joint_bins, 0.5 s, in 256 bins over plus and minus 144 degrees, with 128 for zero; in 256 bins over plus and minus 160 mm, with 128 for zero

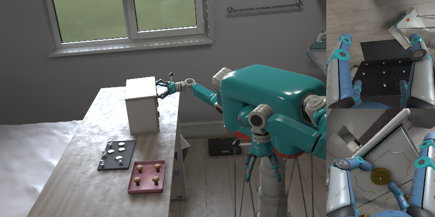R joints -27 28 84 81 111 -53 103, 94 -852 178, 85 -53 0, -5 -8 -100, 47, tips 0 -30 111, 92 0 112, 0 30 111, -95 0 110. L joints 67 68 -40 126 -79 108 -17, 375 253 249, 0 2 -100, 0 -100 -2, 126, tips 0 73 123, 73 0 123, 0 -73 123, -73 0 123. Torso joints 490. Base. Camera 1284 1073 1065, -49 -77 -41, -81 58 -11

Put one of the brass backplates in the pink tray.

128 128 128 128 128 128 128 34 128 134 127 128 128 128 128 121 128 128 128 128 128 128 128 128 128 128 128 255 128 128 128 128 128 128 128 128 128 128 128 128 128 128 128 128
